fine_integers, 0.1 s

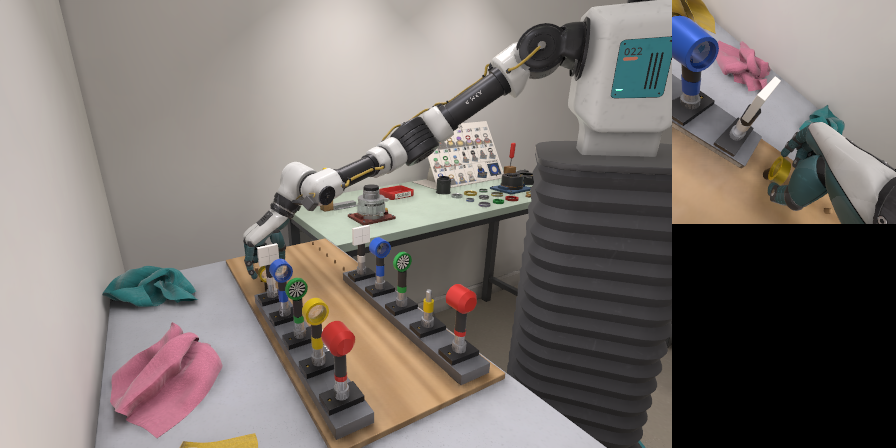R 396 -711 64, 0 0 -100, 77 -64 0, 27, tips 15 17 124, 15 75 126, 6 43 74, -10 40 66, -21 39 59. Base. Camera 1061 -222 459, -86 -39 -34, -41 91 -4
39573,-71090,6410,-28433,-13323,26,2652,1502,1747,12441,1550,7477,12582,604,4320,7393,-1006,4017,6596,-2114,3882,5943,0,0,0

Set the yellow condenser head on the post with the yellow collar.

39503,-71071,6161,-28451,-13317,41,2041,1502,2147,12441,1550,6877,12582,604,4320,7402,-1013,4008,6558,-2156,3876,5941,2,4,0
